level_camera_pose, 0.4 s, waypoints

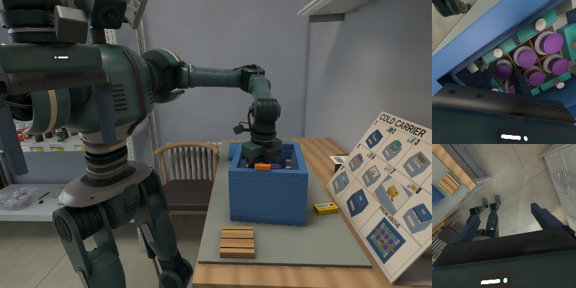R -191 96 316, 0 100 0, -49 0 -87, 110. L 107 338 696, -8 99 11, 84 0 55, 40. Base. Camera 445, -2 31 95, 100 5 0
R452524329500600500451500413110 L527585424492599511584500555040 B500500500

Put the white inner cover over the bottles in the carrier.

L527582424492599511584500555039
